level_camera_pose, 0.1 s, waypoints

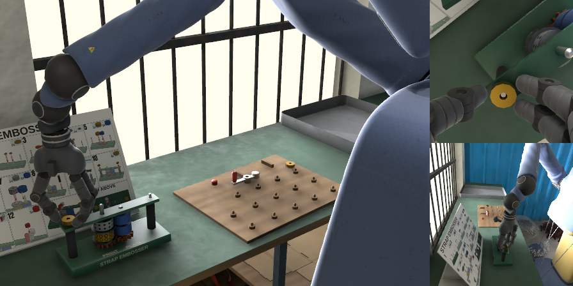R -337 626 1038, 0 100 0, 100 0 -9, 31, tips 0 -27 176, 15 25 178, -15 26 178. Camera 1581, 0 40 92, 100 0 0
R416657509500600500600500491031t500500500i500500500m500500500

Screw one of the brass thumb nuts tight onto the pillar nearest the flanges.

R416656509501600500584499555031
